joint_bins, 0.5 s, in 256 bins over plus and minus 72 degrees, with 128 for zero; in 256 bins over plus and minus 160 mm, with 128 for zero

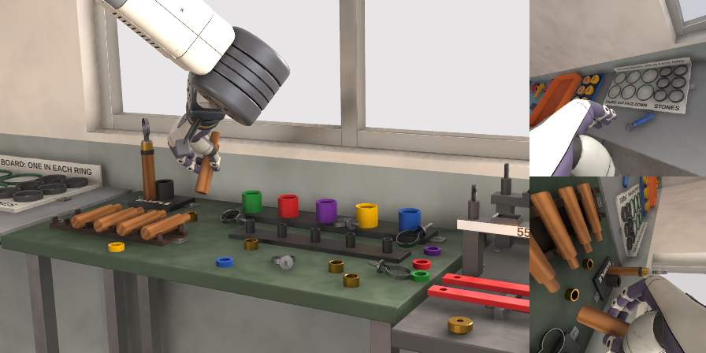R joints -5 49 -2 89 54 -30 -63, 545 -503 912, 48 -47 -74, 71 71 0, 20, tips 15 28 124, 24 63 125, 6 63 125, -10 42 56, -22 42 51. L joints 56 4 -45 93 17 -103 46, 609 -5 1147, 0 0 -100, -100 0 0, 96, tips 15 12 123, 21 -106 124, 4 -106 125, -13 -107 122, -28 -104 102. Torso joints 843. Base. Camera -955 -277 1220, 95 -21 -22, -23 -97 -3

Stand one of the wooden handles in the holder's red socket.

111 145 119 114 139 186 112 14 128 128 128 128 128 128 128 128 128 128 128 128 128 128 128 128 128 128 128 128 128 128 255 128 128 128 128 128 128 128 128 128 128 128 128 128 128 128 128 128 128 128
